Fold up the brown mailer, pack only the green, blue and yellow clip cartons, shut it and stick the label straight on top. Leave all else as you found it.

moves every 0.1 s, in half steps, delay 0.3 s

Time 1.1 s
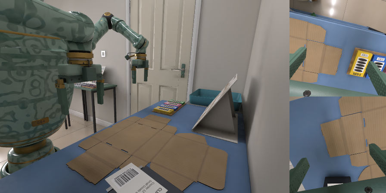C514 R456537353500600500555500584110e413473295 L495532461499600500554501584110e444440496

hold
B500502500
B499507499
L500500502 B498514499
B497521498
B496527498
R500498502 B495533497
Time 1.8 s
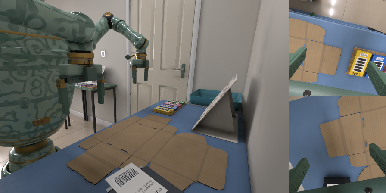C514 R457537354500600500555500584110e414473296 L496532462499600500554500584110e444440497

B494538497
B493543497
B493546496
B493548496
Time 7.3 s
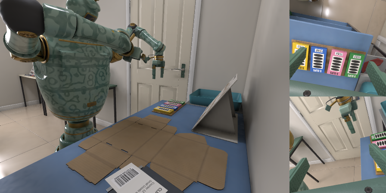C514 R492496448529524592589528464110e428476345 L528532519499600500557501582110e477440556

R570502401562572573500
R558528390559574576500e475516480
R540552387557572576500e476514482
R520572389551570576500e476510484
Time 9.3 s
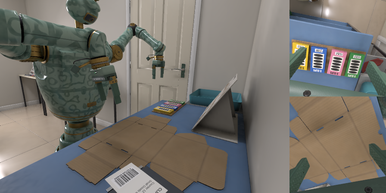C514 R467539379519598502437511577110e404483330 L528532519499600500557501582110e477440556

R471502494500504515500e498500501
R482500497499504509500e500500500
R491500499499502504500
hold
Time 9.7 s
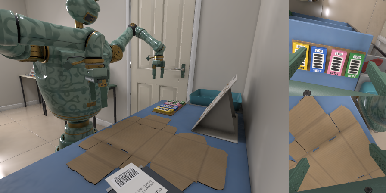C514 R457540378503600500442502581110e403483329 L528532519499600500557501582110e477440556

hold
hold
R499498503 L498500501
L497504499498500501500
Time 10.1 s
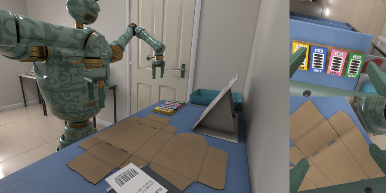C514 R456541377500600500443500582110e402483329 L528532519499600500557501582110e477440556

L492510496493500504500e502522518
L489520491489498505500e504540532
L485528486486500509500e506554540
L480536475482502510500e511566541
L477540461479504513500e517582541
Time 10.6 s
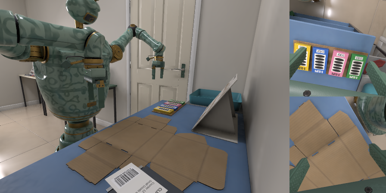C514 R456541377500600500443500582110e402483329 L527533518497600497557504582110e477442557

L475544447478510515500e526596538
L472546431476516516500e536606529
L470544415477520513500e546610513
L467538399477528513500e557612495
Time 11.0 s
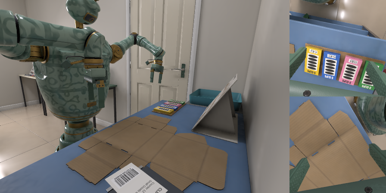C514 R456540378500600500443500582110e402483329 L522541511489598483558520579110e479455566

L465528387480534510500e570612474
L463518380483540507500
L460506376486546502500
L458498379491550497500e586564413
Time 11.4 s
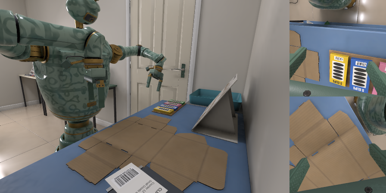C514 R456541378500600500443500582110e402483329 L516550493475592471567538563110e489478568

L461488387495552489500e584538399
L464480398498552482500e577512390
L465476408504552478500e569498386
L471474421506548473500e558480384
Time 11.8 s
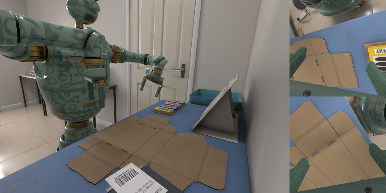C514 R456540378500600500443500582110e402483329 L508551467465590474584542534110e506497555

L477474434508544470500e545466394
L481474445508540470500e532458402
L486476456508534472500e521456414
L491480465506528473500e513458427
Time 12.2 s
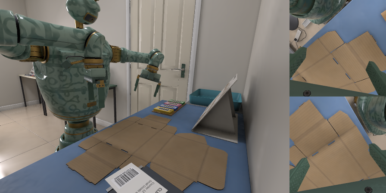C514 R456540377500600500443500582110e402483329 L502546449475596489597526501110e521497531

L497484476506520477500e506462446
L499486484505514482500
R500498500 L499490490503510489500
L498494494
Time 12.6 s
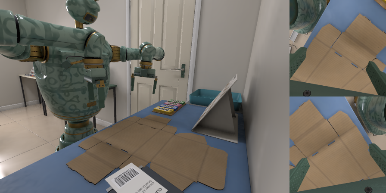C514 R456541377500600500443500582110e402483329 L499542441493600498598507479110e526488512

hold
hold
L499500503
hold
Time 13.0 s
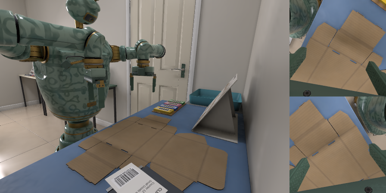C514 R456540377500600500443500582110e402483329 L499540439500600500596500474110e526484506

R502506506500498500500 L500504492498502501460
R508532527500488500500 L505520456485508505460
R517558549500478500500 L509538422474514510468
R523570560500474500500 L513548406467516514500
R525570559500474500500 L512548404465516515500
R523568560499474498500 L512546404464516513500
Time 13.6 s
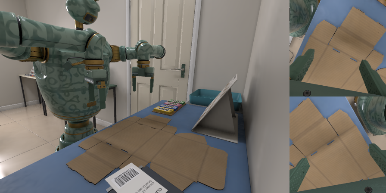C514 R457543379500600500440500580110e405485330 L499542435498600496596501471070e526486505

R521570561501472497500 L512546404464518513500
R523570560502474499500 L512548404464518513500
R521564554500476500500 L510550405464516513500
R513538534499486498500 L507550416466514513500
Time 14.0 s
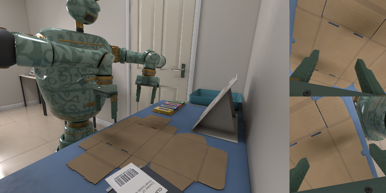C514 R462558392500600500426500567110e417496336 L502552415486596475592503460066e526502500

L505554429468512512500
L495572445476506510500
L489588459483502507500
L491570478490500503500
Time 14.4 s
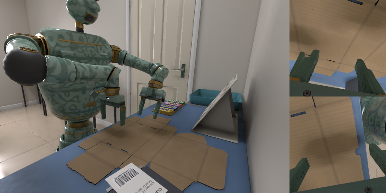C514 R466570402499600500416499555110e426506343 L504562396471585456586502448066e521517493

L498540494
L500524500497498499500
R498500501500498500500 L501520502
L498512501
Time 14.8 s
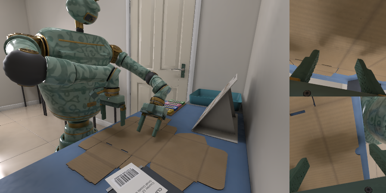C514 R466570402500600500416500555110e426506343 L503578387465577447584501445066e514529488

L499512503
hold
hold
R497528490500502500500 L499516503
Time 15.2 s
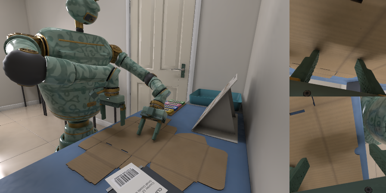C514 R465570402500600500416500554110e426506343 L503580387465576446584500446066e513531489

R493556483 L499520503
R493552485
R500530494
R502520499
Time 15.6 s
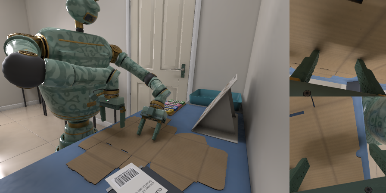C514 R465574401500600500416500555110e425508343 L503580387465576445584500446066e513531489

R502516499
R501510497
R502504499
hold
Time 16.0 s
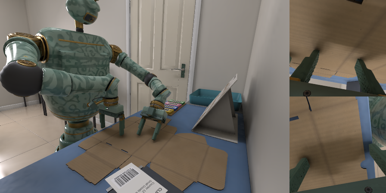C514 R464581400500600500416500555110e422513343 L503580387465576445584500446066e513531489

hold
R500510500
R500516500
R500518500
L498522501
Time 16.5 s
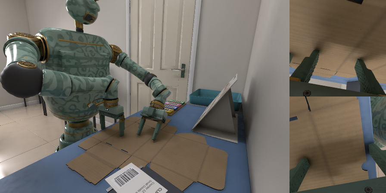C514 R465582400500600500416500555110e422514343 L503580387465576445584500446066e513531489

hold
hold
R506514498502500499500e495516504
R511512496499500498497e497514503
R511510496499500496500
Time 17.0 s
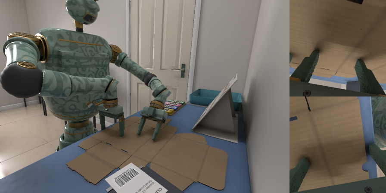C514 R465583400502600498417502555110e422515343 L503580387465576445584500446066e513531488

R511510496499500496497
R510510497499502496497
hold
R510510497499502496497
